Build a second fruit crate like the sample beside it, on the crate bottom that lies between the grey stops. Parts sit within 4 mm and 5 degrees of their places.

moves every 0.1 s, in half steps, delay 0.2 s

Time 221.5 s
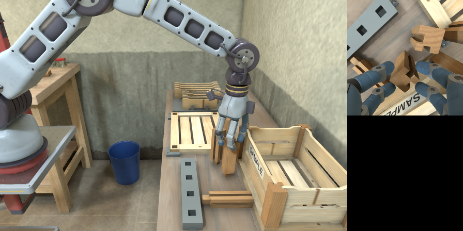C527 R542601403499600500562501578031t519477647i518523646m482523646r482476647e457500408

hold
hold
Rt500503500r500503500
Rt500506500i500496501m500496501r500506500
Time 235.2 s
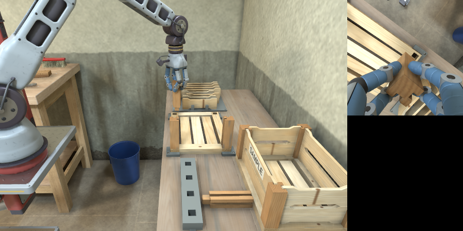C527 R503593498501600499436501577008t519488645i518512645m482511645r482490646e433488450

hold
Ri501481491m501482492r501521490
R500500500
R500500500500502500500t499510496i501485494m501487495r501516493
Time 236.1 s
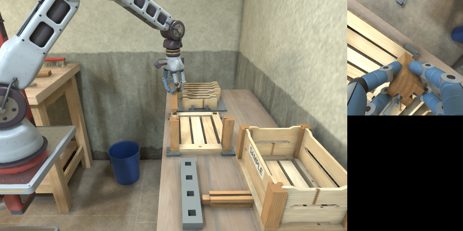C527 R502597503501600499446501584009t518488646i518513646m482512646r482490646e434490454

R500502500500584500500t500513494i501481490m501481491r501520490
R502502500500584500500i501480490m501480491r501521490
R500500500502586502500i501480490m501481491r501521489
R500500500502586502500i501480491m501481492r501521490
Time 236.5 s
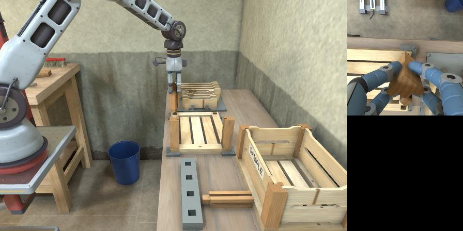C527 R502597502499600498501502600008t519488645i518513645m482512646r482490646e434491454

R500500498500584502500
R500500500500572500500
R500502500500558500500
R500500500502534500500
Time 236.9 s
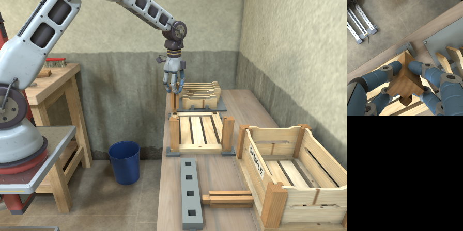C527 R502597502498600499557502582008t519488645i518513645m482511646r482490646e435491454

R500500500500514500500t499511495i501483492m501485493r501518491
Rt499509496i501487494m501488495r501514493
R500500500500500500500i501487494m501488495r501514493
Ri501487494m501488495r501514493
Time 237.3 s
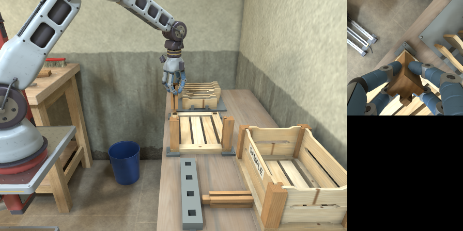C527 R502597502498600500573501568008t519488645i518513645m482512646r482490646e435491454

R500504500500500500500i501486494m501488495r501514494
R500508500498500500500i501486494m501487495r501514494
R500512500i501486494m501487495r501514494
R500510500498500498500i501486494m501487494r501514493
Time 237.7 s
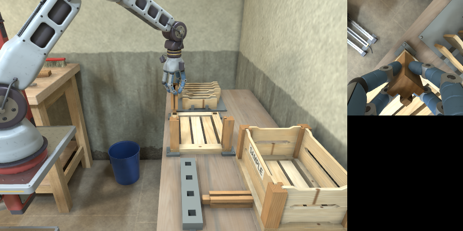C527 R502598502498600500573501568009t519488645i518513645m482512646r482490646e435491454

R500510500i501486494m501487494r501514493
R500510500i501486494m501487494r501514493
R500512500i501486494m501487495r501514494
R500510500i501486494m501487495r501514494
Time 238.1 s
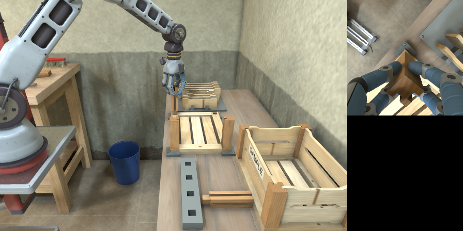C527 R502600502499600499573502568009t519488645i518513645m482512646r482490646e435492455

R500510500i501486494m501487495r501514494
R500510500i501486494m501487495r501514494
R500512500i501486494m501487495r501514494
R500512500i501486494m501487495r501514494
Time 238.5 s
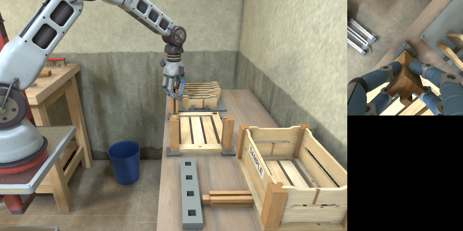C527 R502603502499600499573502568009t519488645i518513645m482512646r482490646e436493455

R500510500i501486494m502487495r501514494
R500508500i502486494m502487495r502514494
R500506500i502486494m502487495r502514494
Ri502486494m502487495r502514494
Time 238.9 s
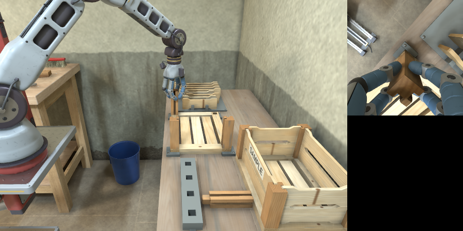C527 R502605502499600499573502568009t519488645i518513645m482512646r482490646e437493456

Ri502485494m502486494r502515493
Ri502486494m502487495r502514494
Rt499507497i501489495m501489496r501512495
Rt500502499i500496499m500496499r500504499
Rt500499500i500501500m500501500r500499500
hold
Rt500499500i500501500m500501500
Rt500499500i500501500m500501500r500499500
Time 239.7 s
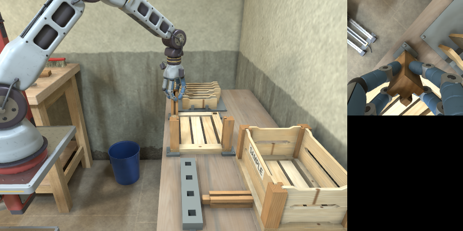C527 R502605502499600499573502568011t519487646i518514646m482513646r482489647e437494456

Rt500497500i500503500m500503500r500497500
Rt500492500i500508500m500508500r500490500
Rt500488501i500513501m500512500r500486500
Rt500488501i500513501m500513500r500486500
Rt500491500r500490500
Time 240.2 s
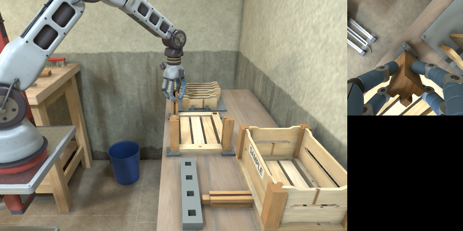C527 R502605502499600499573502568027t519479646i518522646m482521646r482480646e437494456

Ri500504500
Rt500498500i500501500
hold
R500494500
R500472500
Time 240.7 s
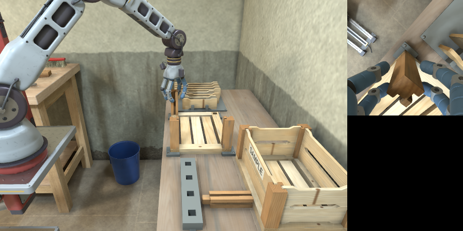C527 R502605502499600499573502568044t519470646i518530647m482530646r482470646e437494456

R500444498
R503420490500502500500
R506414474500506500500
R514438441500518502500
